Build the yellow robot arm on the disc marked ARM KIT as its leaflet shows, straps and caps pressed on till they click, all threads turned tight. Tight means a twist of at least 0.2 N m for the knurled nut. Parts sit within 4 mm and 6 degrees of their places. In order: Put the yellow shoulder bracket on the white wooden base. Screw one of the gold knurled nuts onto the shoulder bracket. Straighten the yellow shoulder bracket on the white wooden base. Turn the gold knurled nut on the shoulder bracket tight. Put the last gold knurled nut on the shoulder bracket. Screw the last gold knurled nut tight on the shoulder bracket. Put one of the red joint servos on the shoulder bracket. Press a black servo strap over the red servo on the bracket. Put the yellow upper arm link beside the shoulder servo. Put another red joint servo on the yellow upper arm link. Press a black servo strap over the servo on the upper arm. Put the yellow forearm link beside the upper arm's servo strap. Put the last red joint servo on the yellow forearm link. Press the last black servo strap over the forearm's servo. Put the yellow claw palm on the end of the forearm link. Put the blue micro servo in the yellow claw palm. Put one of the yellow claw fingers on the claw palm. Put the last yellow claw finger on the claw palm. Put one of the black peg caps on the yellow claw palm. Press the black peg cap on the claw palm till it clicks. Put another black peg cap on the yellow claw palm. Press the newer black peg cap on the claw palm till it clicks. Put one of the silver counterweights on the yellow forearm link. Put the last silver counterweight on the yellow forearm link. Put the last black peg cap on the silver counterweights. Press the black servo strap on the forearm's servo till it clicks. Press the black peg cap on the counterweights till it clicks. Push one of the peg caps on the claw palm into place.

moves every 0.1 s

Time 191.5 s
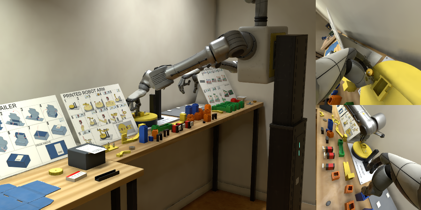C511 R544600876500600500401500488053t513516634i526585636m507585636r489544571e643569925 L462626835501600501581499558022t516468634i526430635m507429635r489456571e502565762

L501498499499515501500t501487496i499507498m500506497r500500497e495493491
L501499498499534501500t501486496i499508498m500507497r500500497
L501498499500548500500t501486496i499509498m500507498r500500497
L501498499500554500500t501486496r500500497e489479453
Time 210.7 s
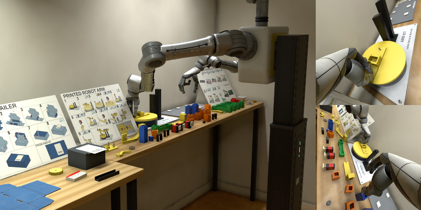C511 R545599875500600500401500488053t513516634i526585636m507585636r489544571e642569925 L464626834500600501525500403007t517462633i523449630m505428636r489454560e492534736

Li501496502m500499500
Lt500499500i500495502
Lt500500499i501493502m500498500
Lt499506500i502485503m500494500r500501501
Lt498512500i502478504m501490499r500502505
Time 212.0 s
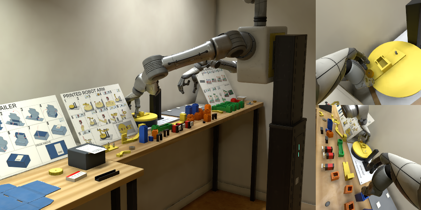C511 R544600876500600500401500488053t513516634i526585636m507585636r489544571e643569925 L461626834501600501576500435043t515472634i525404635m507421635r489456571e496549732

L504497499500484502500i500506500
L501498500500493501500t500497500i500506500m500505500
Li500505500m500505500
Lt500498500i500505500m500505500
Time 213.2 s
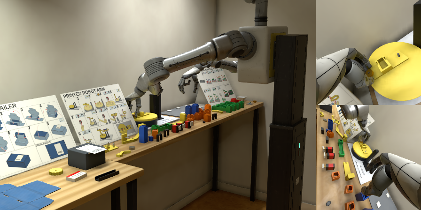C511 R544600875500600500401500488053t513516634i526585636m507585636r489544571e643569925 L462626834500600500579500438028t515470634i525424635m507429635r489456571e496551733

L501499499500520500500i500504500
L500499499500528500500i500504500
L501499500500532500500i500504500e493473502
L502499500500533500500i500504500
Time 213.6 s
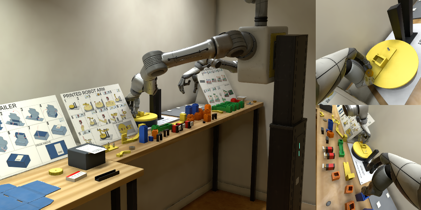C511 R544600875500600500401500488053t513516634i526585636m507585636r489544571e643569925 L462627834500600500547500412025t515470634i525429635m507429635r489456571e495544732

L501498499500526500500i500504500
L501498499501517499500i500504500
L500498499501509499500i500504500
L500498499500503500500i500504500m500501500
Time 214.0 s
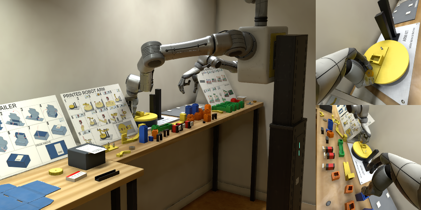C511 R544600876500600500401500488053t513516634i526585636m507585636r489544571e643569925 L462626834500600501525501403023t515470634i525433636m507430635r489456571e492533736

Lt501490498i500504499m500504499r500500499
Lt502475492i498511496m500511496r500500497
Lt504466486i497516493m499516493
Lt503473489i498513495m499513494
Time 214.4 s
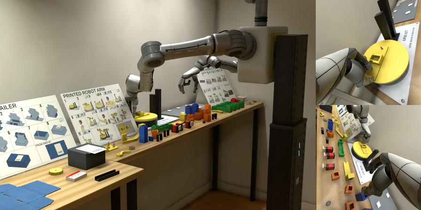C511 R544600875500600500401500488053t513516634i526585636m507585636r489544571e643569925 L462626834500600500525500403017t516465633i525434635m506431635r489456569e492533736

L501498500500501500500t501488496i499504498m500505497r500500501
Lt499503500i500495500m500497500r500500503
Lt499506501i500493501m500496501
Lt499506501i500494501m500496501
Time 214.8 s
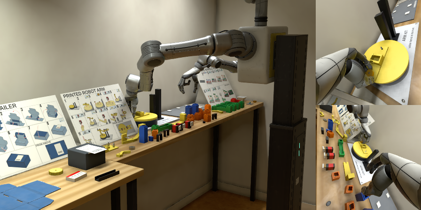C511 R544600875500600500401500488053t513516634i526585636m507585636r489544571e643569925 L461626834500600500525500403026t515470634i526428636m507428635r489456571e492533736

Lt499505501
L502500499500493500500t500502500m500499500
L502500499500483500500t500499500i500501500
L503500499500469500500t500499500
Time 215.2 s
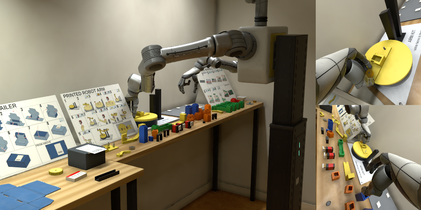C511 R544600875500600500401500488053t513516634i526585636m507585636r489544571e643569925 L462626834501600500541500409030t515472634i526427636m507426635r489456571e493537733

L502500500500457500500t500499500i500502500m500501500e509541498
L501499500500460501500t501496500i500505500m500505500
L501499501500472502500t501495500i500506500m500505500
L502500501500484501500t501495500i500507500m500505500
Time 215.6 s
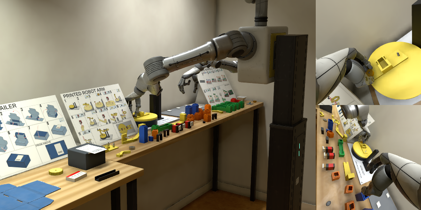C511 R544600876500600500401500488053t513516634i526585636m507585636r489544571e643569925 L462626834500600500580500440022t515469634i526431636m507430636r489456571e496550733

Lt501496500i500501499m500500499
Lt501490497i499506498m500505498r500500499
Lt502475491i498514495m500513495r500500497
L501499500500505500500t504464483i496521492m499520491
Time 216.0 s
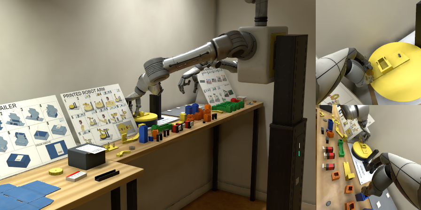C511 R544600875500600500401500488053t513516634i526585636m507585636r489544571e643569925 L462626834500600500581500442017t516465634i526433636m507431635r489456569e496551734

L501499500500511500500t504464483i496522492m499520491r500500497
L501499499500520500500t504463483m499520491r500500497
L500499499500528500500t504463483r500500497
L501499499500533500500t504463482i496522491r500500497e493474502
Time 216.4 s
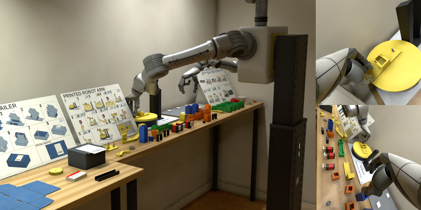C511 R544600875500600500401500488053t513516634i526585636m507585636r489544571e643569925 L461626834500600500558500419016t516465634i526432636m506434635r490456566e495547731

L503499500500534500500t504463482i496523491m499517492r500499497
L503499501500527500500t504463482i496525490m499515492r500499497
L504499501500518499500t504464483m500514493r500499497
L503499500500510499500t504464483e496481513
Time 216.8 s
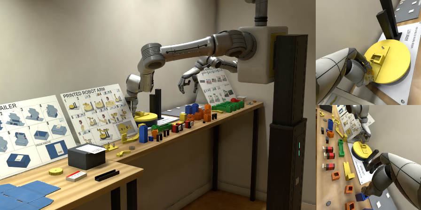C511 R544600875500600500401500488053t513516634i526585636m507585636r489544571e643569925 L461626834500600500528500404015t516465634i523431636m505436634r489455562e493535735

Lt503464483r499499498
L503499501t503464483
Lt503464483r500499499
Lt503464483
Rt500499500i499502500m500498499 Lt502464483
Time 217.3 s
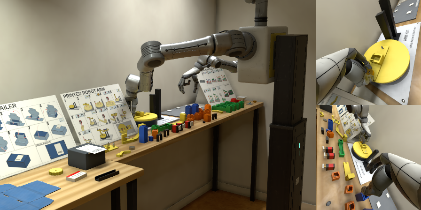C511 R544600875500600500401500488053t513516634i526585636m507585636r489544571e643569925 L461626834500600500526500404015t516465634i523431636m505436634r489454560e492533736

Rt499492501i497510501m499483491 Lt502464483
Rt497483501i494518501m499471475 Lt502464483m501513494
Rt497478499i494518499m500468460 Lt502464483
Rt497482498i493515497m501481458 Lt501464483
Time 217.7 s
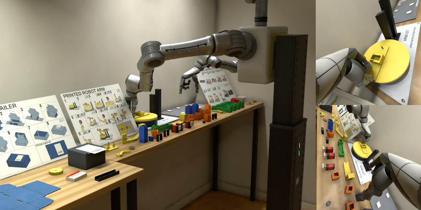C511 R544600875500600500401500488065t510496634i519605636m506550600r489544571e643569925 L461626834500600500526500404015t516465634i523431636m505436634r489454560e492533736

Ri498509498m501493478 Lt501464483
Ri498504499m501498492 Lt501464483
Rm500500495 Lt501464483
Ri499500500 Lt500468486i498525491m501512495
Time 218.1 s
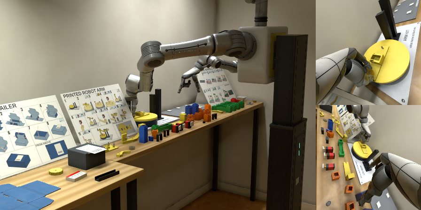C511 R544600875500600500401500488074t509490633i516612634m507547582r489544571e643569925 L461626834500600500526500404015t516465634i523431636m505436634r489454560e492533736

Lt499484495i500511497m501505498
Lt500501500i500499500m500500499
L503499501m500499500
hold
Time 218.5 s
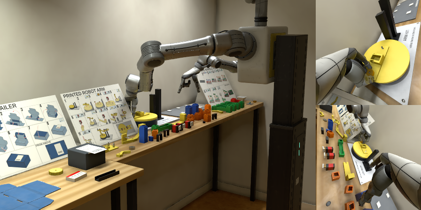C511 R544600875500600500401500488074t509490633i516612634m507547580r489544571e643569925 L461626834500600500526500403020t516468634i524429636m504434635r489454560e492533736

Lt500500499i499500500m500499500
Lt500500499i500498500m500498500
Lt499505500i500495500m500494500r500501502
Lt499507500i501493499m501490500r500501505
Li502494498m502490500r500503507
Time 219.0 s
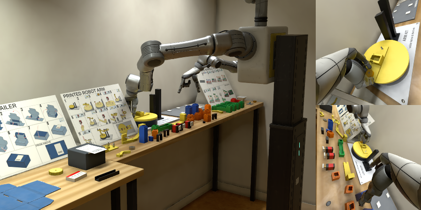C511 R544600875500600500401500488074t509490633i516612634m507547580r489544571e643569925 L462626834500600500525500403030t515472634i524424636m504428635r489455562e492533736

Lt500502500i502499499m502496500r500502507
Li501502500m501501500r500501506
Rt501503501i500499500 L501498499
R505500504500501500500t501507501i500496501 L502493500m500501501
